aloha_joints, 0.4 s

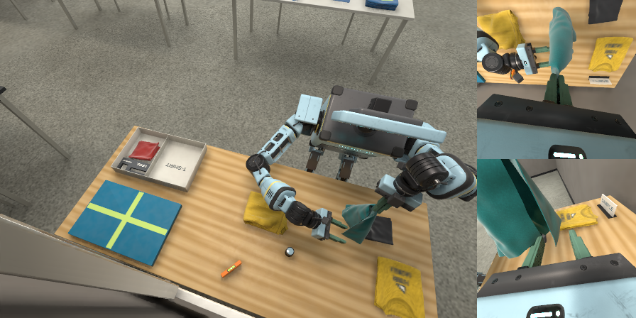R joints 103 32 -59 90 119 -54 -46, 574 0 183, 1 94 -34, 100 -1 -1, 49. L joints 152 13 -71 70 103 -110 -132, 529 43 382, 20 -13 -97, 29 95 -7, 2. Torso joints 313. Base. Camera 939 -294 1136, -51 -18 -84, -31 95 -2
[2.651, 0.224, -1.241, 1.223, 1.794, -1.914, -2.305, 0.02, 1.805, 0.551, -1.034, 1.568, 2.075, -0.949, -0.810, 0.44, 0.313, 0.000, 0.000, 0.000]

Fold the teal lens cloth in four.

[2.651, 0.225, -1.240, 1.223, 1.794, -1.914, -2.306, 0.01, 1.802, 0.547, -1.034, 1.569, 2.071, -0.942, -0.808, 0.44, 0.313, 0.000, 0.000, 0.000]
